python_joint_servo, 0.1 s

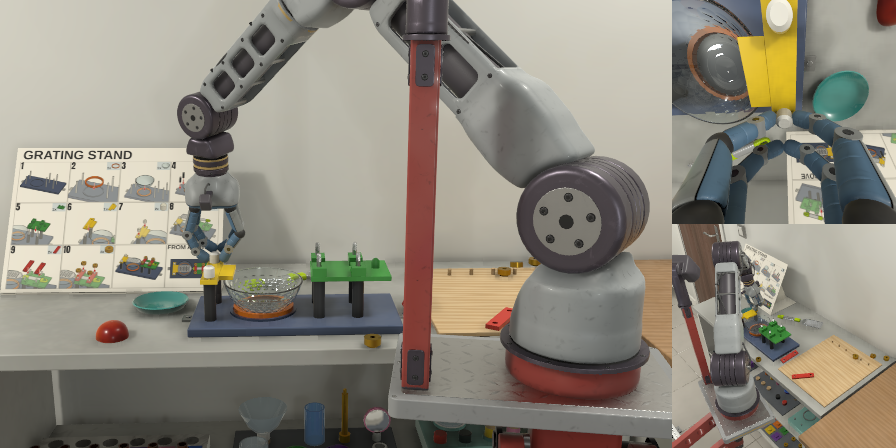R joints -63 41 88 -11 45 -31, 604 563 949, 17 3 -99, -19 98 0, 15, tips 19 -15 146, 18 16 146, -18 6 144, -18 -8 144. Torso joints 428. Base. Camera -589 170 1281, 96 14 -22, 15 -99 0
arm.servo_j([-1.092, 0.713, 1.539, -0.191, 0.792, -0.544])
arm.gripper.move(0.015)
arm.move_thumb(0.019, -0.015, 0.146)
arm.move_index(0.018, 0.016, 0.146)
arm.move_middle(-0.018, 0.006, 0.144)
arm.move_ring(-0.018, -0.008, 0.144)
torso.move(0.428)
base.move(0.000, 0.000, 0.000)

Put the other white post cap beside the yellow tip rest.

arm.gripper.move(0.016)
arm.move_thumb(0.019, -0.017, 0.146)
arm.move_index(0.018, 0.019, 0.146)
arm.move_middle(-0.018, 0.008, 0.143)
arm.move_ring(-0.018, -0.009, 0.143)
